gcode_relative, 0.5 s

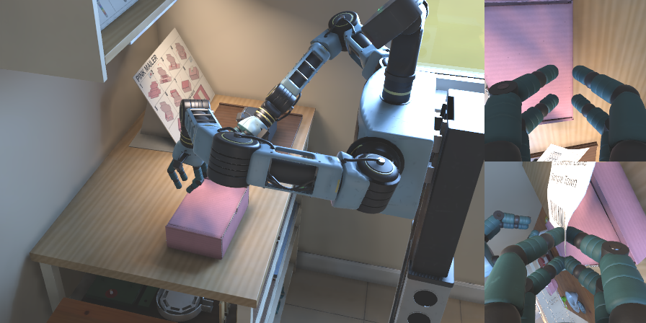R 466 -80 163, 48 65 -58, -42 -41 -81, 0, tips 18 -6 130, 19 4 131, -19 4 130, -19 -6 130. L 539 57 158, 14 -1 -99, 99 -6 14, 13, tips 18 15 131, 19 -15 131, -19 -15 131, -19 15 131. Base. Camera 70 1157 1062, 23 -79 -58, -96 -29 1

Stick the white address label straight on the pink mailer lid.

T1 G91 G1 X-24.8 Y58.1 Z-9.4 A15.8 B-5.2 C22.5 S0.0
T1 M100 (index) -1.0 -0.4 -0.3
T2 G91 G1 X0.3 Y0.2 Z-0.2 A0.0 B0.0 C0.0 S13.6
